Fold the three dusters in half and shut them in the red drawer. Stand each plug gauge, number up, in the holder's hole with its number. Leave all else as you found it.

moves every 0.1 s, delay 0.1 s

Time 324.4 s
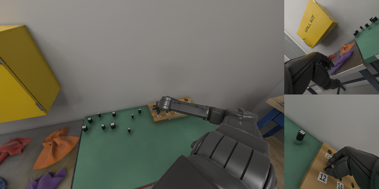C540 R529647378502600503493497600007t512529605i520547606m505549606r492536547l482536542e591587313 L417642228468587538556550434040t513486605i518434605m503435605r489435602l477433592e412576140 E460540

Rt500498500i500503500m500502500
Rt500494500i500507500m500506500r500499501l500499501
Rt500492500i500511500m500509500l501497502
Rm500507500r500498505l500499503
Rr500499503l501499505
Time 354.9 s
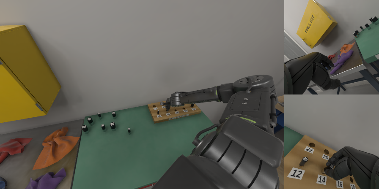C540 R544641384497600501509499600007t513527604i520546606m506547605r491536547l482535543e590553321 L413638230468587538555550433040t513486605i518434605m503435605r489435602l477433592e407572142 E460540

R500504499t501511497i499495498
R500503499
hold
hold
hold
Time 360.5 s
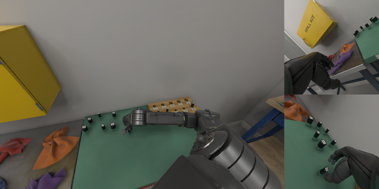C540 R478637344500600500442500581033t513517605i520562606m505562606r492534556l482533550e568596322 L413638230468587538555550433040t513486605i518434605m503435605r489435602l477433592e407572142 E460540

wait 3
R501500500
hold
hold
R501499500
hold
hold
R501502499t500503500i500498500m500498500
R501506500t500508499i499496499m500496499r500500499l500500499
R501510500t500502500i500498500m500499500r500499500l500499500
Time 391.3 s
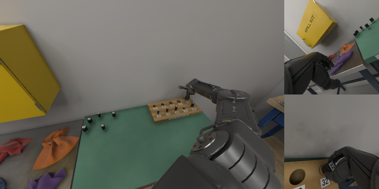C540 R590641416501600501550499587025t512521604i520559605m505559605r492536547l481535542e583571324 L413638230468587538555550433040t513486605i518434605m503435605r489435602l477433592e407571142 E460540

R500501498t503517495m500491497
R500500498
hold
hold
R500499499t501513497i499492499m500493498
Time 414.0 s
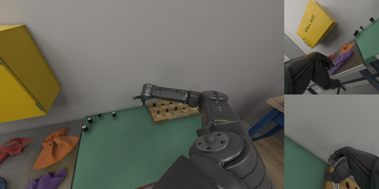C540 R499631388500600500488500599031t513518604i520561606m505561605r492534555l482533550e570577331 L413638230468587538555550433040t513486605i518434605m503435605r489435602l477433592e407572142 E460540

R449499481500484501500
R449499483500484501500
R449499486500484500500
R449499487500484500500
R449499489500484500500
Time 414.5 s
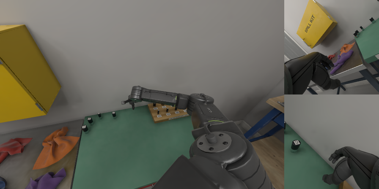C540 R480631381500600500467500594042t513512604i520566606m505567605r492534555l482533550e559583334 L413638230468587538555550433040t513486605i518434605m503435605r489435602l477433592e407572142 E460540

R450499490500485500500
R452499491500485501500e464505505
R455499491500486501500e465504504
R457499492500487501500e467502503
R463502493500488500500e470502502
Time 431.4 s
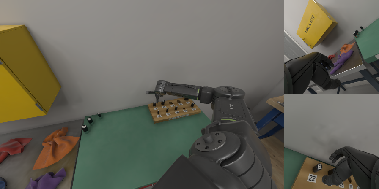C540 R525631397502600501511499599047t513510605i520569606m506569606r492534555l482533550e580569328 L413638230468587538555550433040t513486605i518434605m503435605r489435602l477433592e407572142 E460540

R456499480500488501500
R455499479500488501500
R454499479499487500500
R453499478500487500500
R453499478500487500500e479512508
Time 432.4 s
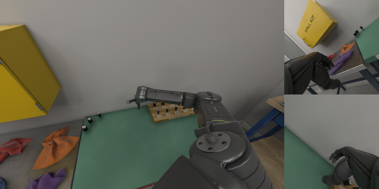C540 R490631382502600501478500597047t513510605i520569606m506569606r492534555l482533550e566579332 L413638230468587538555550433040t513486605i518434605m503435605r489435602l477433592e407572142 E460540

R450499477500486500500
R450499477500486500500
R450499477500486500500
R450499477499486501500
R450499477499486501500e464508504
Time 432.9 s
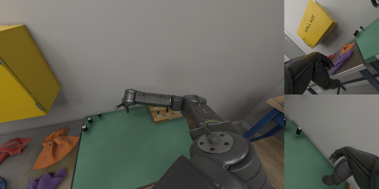C540 R472631375502600501462500592047t513510605i520569606m506569606r492534555l482533550e555585335 L413638230468587538555550433040t513486605i518434605m503435605r489435602l477433592e407572142 E460540

R450499477500486501500
R451499477500486501500
R452499478500487501500
R452499478500487501500
R453499478500487500500
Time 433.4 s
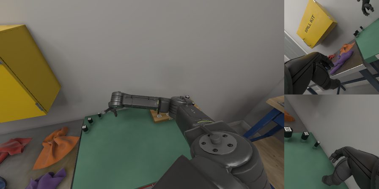C540 R452631366501600500445500583047t513510605i520569606m506569606r492534555l482533550e541588336 L413638230468587538555550433040t513486605i518434605m503435605r489435602l477433592e407572142 E460540

R454499479500487500500
R455499479500487500500
R456499479500488501500
R457499480500488501500e464498496
R458499481500488501500
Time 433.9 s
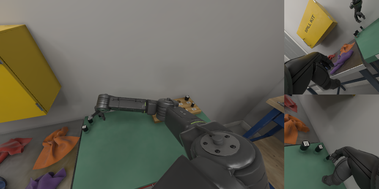C540 R434631358501600500432501573047t513510605i520569606m506569606r492534555l482533550e527590334 L413638230468587538555550433040t513486605i518434605m503435605r489435602l477433592e407572142 E460540

R460499481500489501500
R461498482500489501500
R463499482500489501500
R464499483500490501500
R468501485500491501500
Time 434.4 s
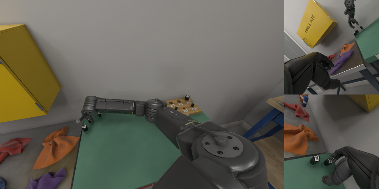C540 R420631352501600500423501563047t513510605i520569606m506569606r492534555l482533550e514588332 L413638230468587538555550433040t513486605i518434605m503435605r489435602l477433592e407571142 E460540

R472504487500492501500
R479510490501494501500
R488518494
R495520497
R499515499500499500500
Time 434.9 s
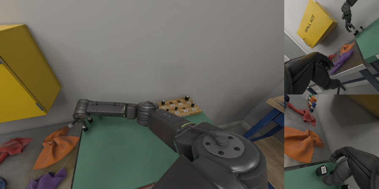C540 R409634348500600500417500555047t513510605i520569606m506569606r492534555l482533550e505589328 L413638230468587538555550433040t513486605i518434605m503435605r489435602l477433592e408571142 E460540

hold
hold
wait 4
R502499500
R503499501
hold
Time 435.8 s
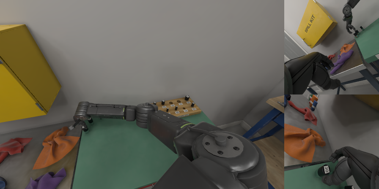C540 R409637348500600500416500555047t513510605i520569606m506569606r492534555l482533550e504590327 L413638230468587538555550433040t513486605i518434605m503435605r489435602l477433592e407571142 E460540

hold
hold
hold
R501503500t500502500m500499500
R501506500t500507499i499498499m500497499r500500499
R501510500t500503500m500498500r499500500
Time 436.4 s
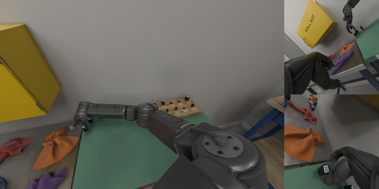C540 R409637348500600500416500555047t513510605i520569606m506569606r492534555l482533550e504590327 L413638230468587538555550433040t513486605i518434605m503435605r489435602l477433592e407571142 E460540

R502512500t500503500i500499500m500498500
R502513499t500499500i500499500
R502514500t500499500
R502513500r501500500
R501511500i500499500
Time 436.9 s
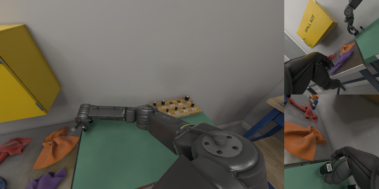C540 R409642348500600500416500555041t513513604i520567605m506566605r491534555l482533550e504592326 L413638230468587538555550433040t513486605i518434605m503435605r489435602l477433592e407571142 E460540

R501507500
R501504500
hold
hold
hold
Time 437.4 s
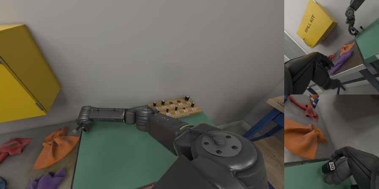C540 R409645348500600500416500555041t513513604i520566605m506566605r492534555l482533550e503593325 L413638230468587538555550433040t513486605i518434605m503435605r489435602l477433592e407571142 E460540

Rt500503500i500498500m500497500
Rt500505500i500495500m500495500
Rm500495500
Rt500504500i500496500m500495500
Rt500504500i500496500m500495500
Ri500496500m500495500
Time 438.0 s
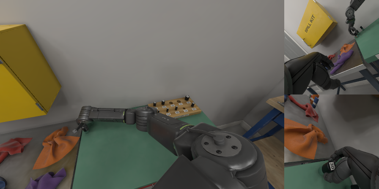C540 R409645348500600500416500555030t513518604i520561605m506560605r492534555l482533550e503593325 L413638230468587538555550433040t513486605i518434605m503435605r489435602l477433592e407571142 E460540

Rt500504500i500496500m500499500
Rt500499500i501500500m500499499
Rt500506499i500498500m500496499
Rt501513497i499494499m499492498r500500498l500500498
Rt502518495i499491498m499490497
Rr500500497l501500498
Rt501517495i499490497m500489496l501501498
Rr500500498
Rr500500498l500500498
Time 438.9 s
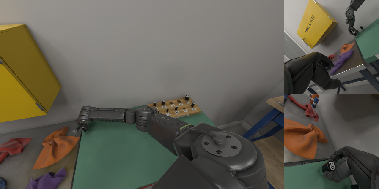C540 R409645348500600500416500555023t513522604i520557605m505557606r492534552l483533547e504593325 L413638230468587538555550433040t513486605i518434605m503435605r489435602l477433592e407571142 E460540

Ri498491498r500500498l500500498
hold
R502498499r499500498l500500498
R502491499
R502482499e502491506
R501473500r500501499l500501499
R501468500
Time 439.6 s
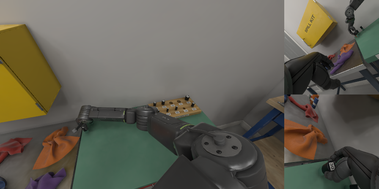C540 R410643348500600500416500555023t513521604i519557605m505557605r491534549l482534544e504592325 L413638230468587538555550433040t513486605i518434605m503435605r489435602l477433592e408571142 E460540

R503465501
R505466501
R509470503500501500500r500501499
R515475505500503500500
R522482507500505500500
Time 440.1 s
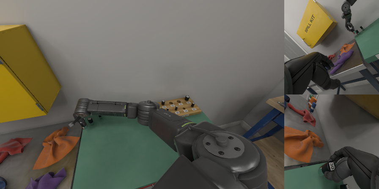C540 R410633348500600500416500555023t513521604i519557605m505557605r492535548l482535543e506588329 L413638230468587538555550433040t513486605i518434605m503435605r489435602l477433592e408572142 E460540

R529487509500507500500
R534492512500508500500
R537494513500508500500
R540496514500508500500
R541496514500508500500e535499510
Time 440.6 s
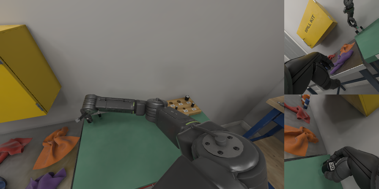C540 R421628352500600500422500562023t513521604i519557605m505557605r492535547l482535543e514588333 L413638230468587538555550433040t513486605i518434605m503435605r489435602l477433592e408572142 E460540

R543496515500509500500e536498509
R543496515500509500500e536497508
R544496515499510500500e536497506
R545496515499510500500e537497505
R545496516500510500500e537496504
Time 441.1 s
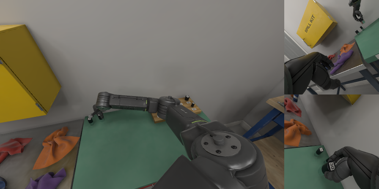C540 R437627358500600500430500571023t513521604i519557605m505557605r492535547l482535543e528588336 L413638230468587538555550433040t513486605i518434605m503435605r489435602l477433592e407571142 E460540

R546496516500510500500e537494503
R547496516500510499500
R548496517500510499500
R548496517500510499500
R548496517500510500500
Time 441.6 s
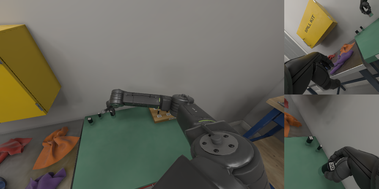C540 R452626363500600500438500579023t513521604i519557605m505557605r492535547l482535543e543586336 L413638230468587538555550433040t513486605i518434605m503435605r489435602l477433592e407571142 E460540

R548496517500510500500
R549496517500511500500
R550496517500511500500
R550496517500511500500
R550496518500511500500
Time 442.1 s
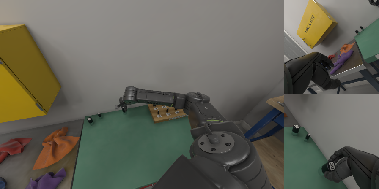C540 R472625370499600500451499587023t513521604i519557605m505557605r492535547l482535543e557582335 L413638230468587538555550433040t513486605i518434605m503435605r489435602l477433592e407571142 E460540

R549496518500511500500
R550496518500511499500
R550496518500511499500
R550496518500512499500
R549497519500512500500
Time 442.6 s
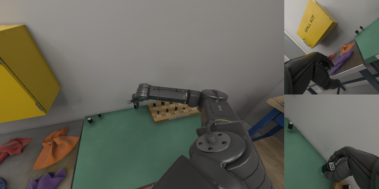C540 R489624377500600500462500593023t513521604i519557605m505557605r492535547l482535543e570576332 L413638230468587538555550433040t513486605i518434605m503435605r489435602l477433592e407572142 E460540

R549497519500513500500
R549497519500513500500
R549497519500513499500
R549497519500513499500
R548497519500513499500
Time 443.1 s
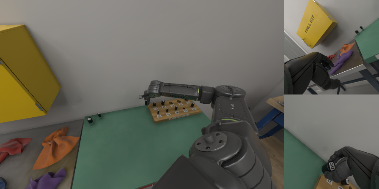C540 R507624384500600500478500598023t513521604i519557605m505557605r492535547l482535543e580568328 L413638230468587538555550433040t513486605i518434605m503435605r489435602l477433592e407572142 E460540

R548497519500513500500
R547498518500513500500
R547498518501513500500
R546498518501513500500
R546498518501513499500
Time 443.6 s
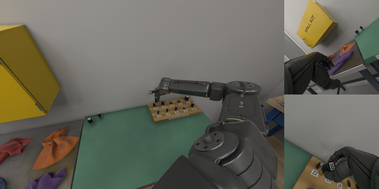C540 R525624391500600500495500600023t513521604i519557605m505557605r492535547l482535543e586561324 L413638230468587538555550433040t513486605i518434605m503435605r489435602l477433592e407572142 E460540

R545497518500513499500
R544497518500512499500
R544497517500512500500
R543498517500512500500
R542498516501512500500
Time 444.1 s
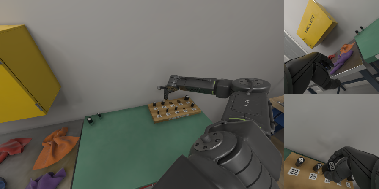C540 R543624399500600500512500599023t513521604i519557605m505557605r492535547l482535543e588557322 L413638230468587538555550433040t513486605i518434605m503435605r489435602l477433592e407572142 E460540

R541498516501511499500
R540497515501511499500
R539497515500511499500
R538497515500511500500
R537498514500510500500
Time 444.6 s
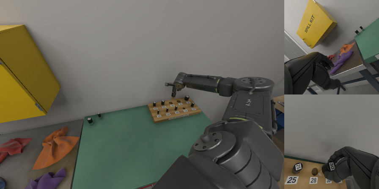C540 R558624406500600500527500596023t513521604i519557605m505557605r492535547l482535543e589555321 L413638230468587538555550433040t513486605i518434605m503435605r489435602l477433592e407572142 E460540

R535499513501510500500
R532500512501509499500
R527505510501508499500
R521510508500506499500
R513517505
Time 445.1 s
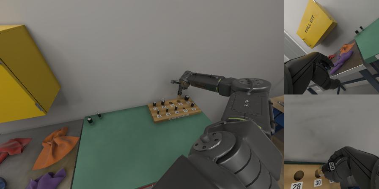C540 R571625411500600500538500592023t513521604i519557605m505557605r492535547l482535543e588556322 L413638230468587538555550433040t513486605i518434605m503435605r489435602l477433592e407572142 E460540

R507523502
R503526500
R501526499i499491497m500491497r500501499l500501500
R500519498
hold
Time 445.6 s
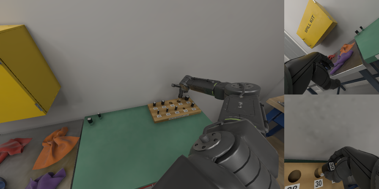C540 R573634412501600499540500592023t513521604i520557605m505557606r492536547l482535543e586562324 L413638230468587538555550433040t513486605i518434605m503435605r489435602l477433592e407572142 E460540

hold
hold
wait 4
R499497498
R498496497
hold
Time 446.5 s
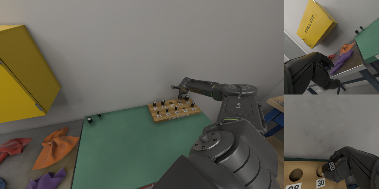C540 R573637412501600500540500592023t513521604i520557605m505557606r492536547l482535543e585564324 L413638230468587538555550433040t513486605i518434605m503435605r489435602l477433592e407572142 E460540

hold
hold
R500499499
R500501499
R500502499
R500503498
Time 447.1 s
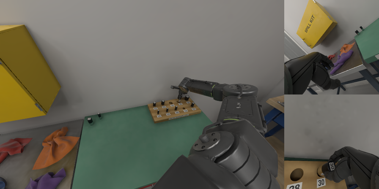C540 R573637412501600500540500592023t513521604i520557605m505557606r492536547l482535543e585563324 L413638230468587538555550433040t513486605i518434605m503435605r489435602l477433592e407572142 E460540

R500502498
R500502498
R500501499
R500501499
R500501499
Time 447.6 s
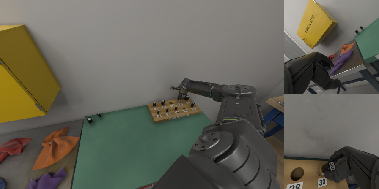C540 R573638412501600499540500591023t513521604i520557605m505557606r492536547l482535543e585564324 L413638230468587538555550433040t513486605i518434605m503435605r489435602l477433592e407572142 E460540

R500502498500500499500
hold
hold
hold
hold
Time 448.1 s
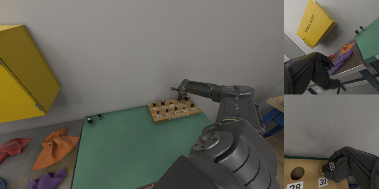C540 R573640412502600499540500592023t513521604i520557605m505557606r492536547l482535543e585565324 L413638230468587538555550433040t513486605i518434605m503435605r489435602l477433592e407572142 E460540

R499499499
R499501499
R499503499
R500504499e498500501
R500504498e498500502
R500503498
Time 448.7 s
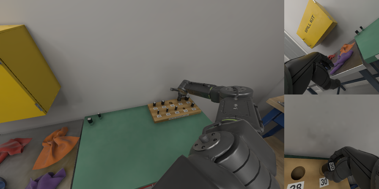C540 R573641412502600499540500592023t513521604i520557605m505557606r492536547l482535543e584566324 L413638230468587538555550433040t513486605i518434605m503435605r489435602l477433592e407572142 E460540

R500503498
hold
hold
R500499499
hold
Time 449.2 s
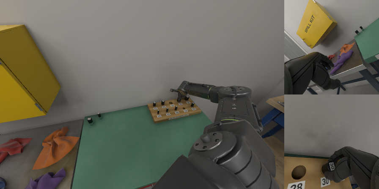C540 R573643412502600499540500591023t513521604i520557605m505557606r492536547l482535543e584566325 L413638230468587538555550433040t513486605i518434605m503435605r489435602l477433592e407572142 E460540

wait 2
Rt500509498i500495499m500495499
Rt501500500i500499500m500499500
Rt500499500i500501500m500501500
R500499498t500499500i499502500m500502500
Rt500499500i500502500m500502500
Rt500498500i500503500m500503500
Rt500494500i500506500m500506499r500499503l500498502
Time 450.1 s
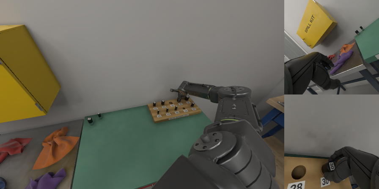C540 R573643412502600499540500591028t513519605i520560605m506560606r492536547l482535543e584567325 L413638230468587538555550433040t513486605i518434605m503435605r489435602l477433592e407572142 E460540

Ri500505500l500499502
Ri500503500r500498506l500498504
hold
Rr500500503l500500501
Rr500500502l500500501
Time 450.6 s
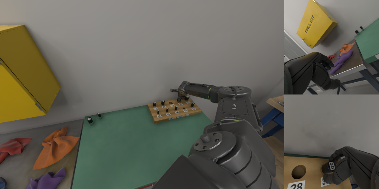C540 R573643412502600499540500591039t513514605i520565605m506565605r492534552l482533547e584567325 L413638230468587538555550433040t513486605i518434605m503435605r489435602l477433592e407572142 E460540

Rr500500502l501500501
Rl500500501
Rl500500501
Rr500500501l500500501
Rl501499502
R500494499
R500485499
R499475499
R498470498
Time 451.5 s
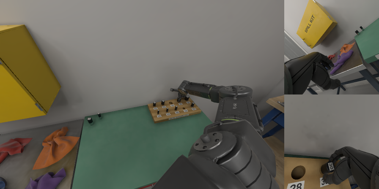C540 R573641412502600499540500591040t513513604i520565605m506566605r492534556l482532550e584566325 L413638230468587538555550433040t513486605i518434605m503435605r489435602l477433592e407572142 E460540

R494470497500499500500
R488474494500497501500
R481481491500495501500
R473488488500493501500
R467494486500492500500
